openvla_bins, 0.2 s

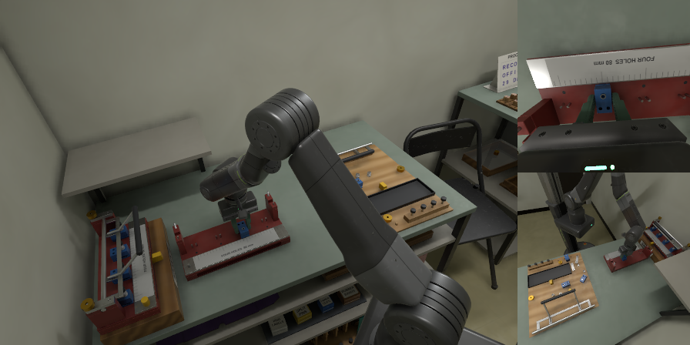R -53 176 1053, 10 77 63, -93 30 -22, 31. Base. Camera 851, -10 -77 -63

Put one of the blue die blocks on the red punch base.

128 128 128 128 128 128 98 128 128 128
